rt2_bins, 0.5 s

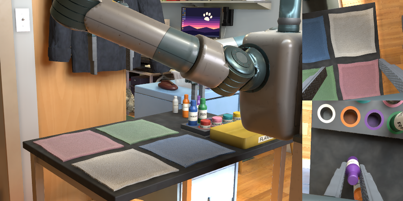R 668 -274 818, 1 0 -100, 2 100 0, 30. L 473 340 1074, 0 0 -100, 0 100 0, 128. Base. Camera -639 1108 1274, 75 -63 -22, -64 -77 1

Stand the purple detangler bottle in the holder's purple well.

0 114 135 163 127 129 128 203 128 128 128 128 128 128 0 128 128 128
